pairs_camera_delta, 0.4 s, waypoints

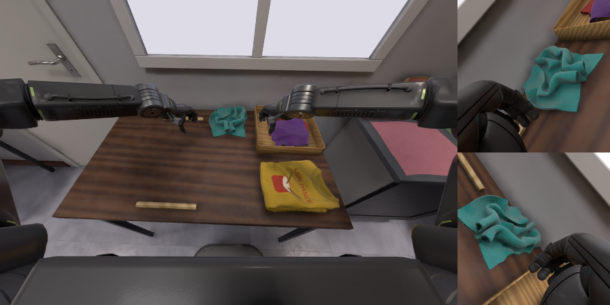R 143 -104 582, -2 55 84, -33 -79 51, 54, tips 12 6 105, 18 72 105, 4 72 105, -11 73 103, -24 75 92. L -154 -106 597, 2 55 83, -47 74 -48, 54, tips 13 -6 104, 18 -72 105, 4 -73 105, -11 -73 102, -23 -75 92. Base. Head 0 54. Camera 1338, 0 -59 -81

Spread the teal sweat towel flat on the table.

R: position x=-10 y=-5 z=+11 rotation rx=-0.1 ry=+0.2 rz=+0.2 grip=-4 thumb thumb_x=+0 thumb_y=+4 thumb_z=+0 index index_x=+0 index_y=-2 index_z=+0 middle middle_x=+0 middle_y=-1 middle_z=+0 ring ring_x=+0 ring_y=-2 ring_z=+0 little little_x=+0 little_y=-2 little_z=+0 | L: position x=+12 y=-3 z=+10 rotation rx=+0.1 ry=-0.2 rz=+0.1 grip=-6 thumb thumb_x=+0 thumb_y=-5 thumb_z=+0 index index_x=+0 index_y=+3 index_z=+0 middle middle_x=+0 middle_y=+1 middle_z=+0 ring ring_x=+0 ring_y=+2 ring_z=+0 little little_x=+0 little_y=+2 little_z=+0 | base forward=+0 left=+1 turn_left=+0.0 | head pan=+0.2 tilt=+0.0
